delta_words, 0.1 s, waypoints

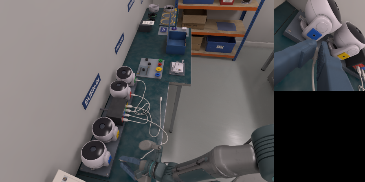R -108 777 265, -85 36 38, 21 -43 88, 7. Base. Camera 866, -4 75 66, 100 6 0

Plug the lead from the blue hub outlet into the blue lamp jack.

R left 11 down 8 near 1 tipnear 1 tipleft 4 close 7 B500500500
